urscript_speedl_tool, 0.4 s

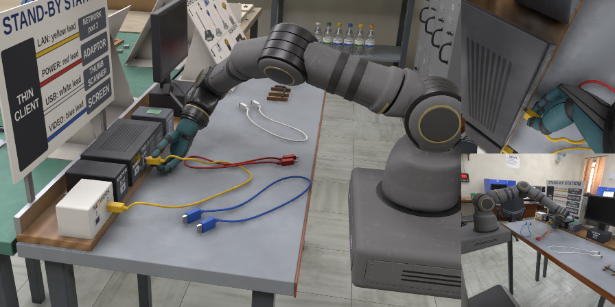R -145 511 1047, -54 7 -84, 1 100 8, 7, tips 12 28 104, 16 48 105, 4 47 105. Base. Camera 552, 1 43 90, 100 -2 0

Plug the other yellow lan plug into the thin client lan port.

speedl(in_tool([0.018, 0.000, 0.008, 0.00, 0.00, 0.00]), a=5)
rq_move(255)
set_thumb([0.000, 0.000, 0.000])
set_index([0.000, -0.004, -0.003])
set_middle([0.000, 0.000, 0.000])
set_base([-0.001, 0.000, 0.000])
